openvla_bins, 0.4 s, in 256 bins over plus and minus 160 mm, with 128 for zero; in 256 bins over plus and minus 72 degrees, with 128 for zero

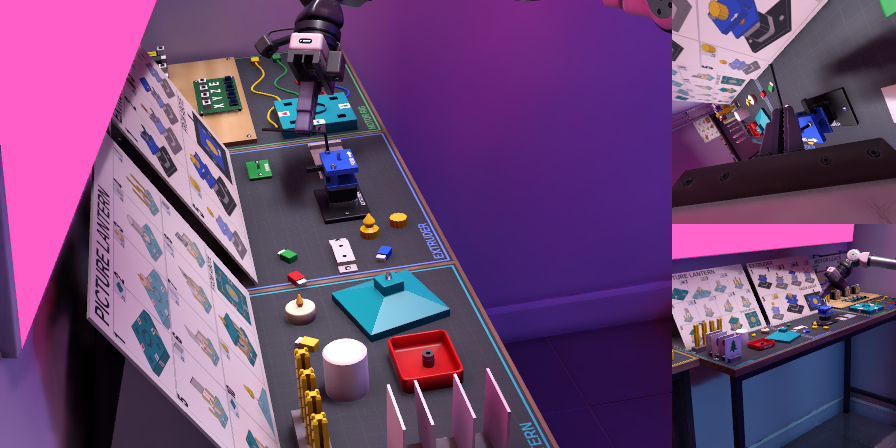R -46 -140 1600, -13 95 -28, 19 30 93, 3. Camera 763, -7 -87 -48

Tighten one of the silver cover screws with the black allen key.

129 127 133 110 125 130 1
